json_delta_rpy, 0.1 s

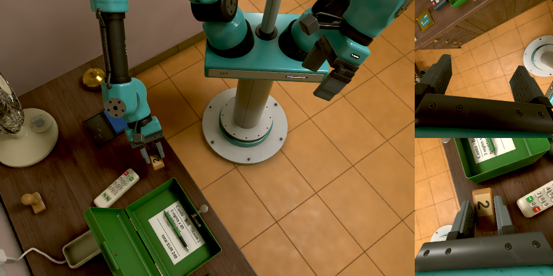R 569 -358 93, 64 33 -69, 46 -89 1, 33. L 483 27 393, 36 -38 -85, -93 -6 -37, 94. Camera 867 -181 936, -39 -3 -92, -6 100 0

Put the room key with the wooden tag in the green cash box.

{"right": {"position": {"x": 19.5, "y": 6.0, "z": 2.7}, "rotation": {"roll": 0.4, "pitch": 0.3, "yaw": -0.9}, "grip": 0.00}, "left": {"position": {"x": -0.1, "y": 0.1, "z": 0.0}}}
